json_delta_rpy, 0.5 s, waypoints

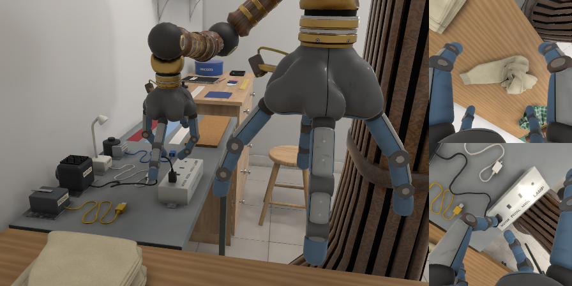R 473 180 135, 1 -10 -99, -100 0 -1, 27, tips 0 -23 179, 146 0 158, 0 24 179, -146 0 157. L 166 600 271, 0 0 -100, 0 -100 0, 195, tips 0 110 179, 110 0 179, 0 -110 179, -110 0 179. Camera 213 1013 484, 16 -92 -35, -98 -18 2

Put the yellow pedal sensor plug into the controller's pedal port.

{"right": {"position": {"x": 75.4, "y": 84.3, "z": -42.1}, "rotation": {"roll": 4.2, "pitch": 0.7, "yaw": 0.6}, "thumb": {"thumb_x": 0.0, "thumb_y": -0.1, "thumb_z": 0.0}, "index": {"index_x": 0.1, "index_y": 0.0, "index_z": 0.1}, "middle": {"middle_x": -0.1, "middle_y": -0.4, "middle_z": -0.2}, "ring": {"ring_x": 0.1, "ring_y": 0.0, "ring_z": -0.4}}, "left": {"position": {"x": -0.2, "y": 0.8, "z": -0.5}, "rotation": {"roll": 0.2, "pitch": 0.1, "yaw": 0.5}}}
